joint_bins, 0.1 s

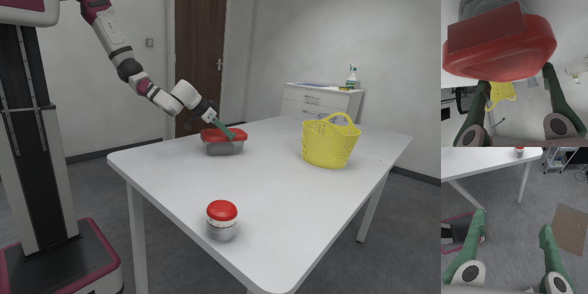R joints 32 30 83 68 -91 139, 550 -240 982, 26 63 -74, 85 -50 -13, 100. L joints 11 20 62 -30 -58 -100, 442 526 835, 29 70 -66, -91 42 4, 97. Torso joints 840. Camera 1004 -80 1082, -65 67 -36, 70 71 7

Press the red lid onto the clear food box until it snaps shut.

128 128 128 128 128 128 255 127 128 128 128 130 130 222 128
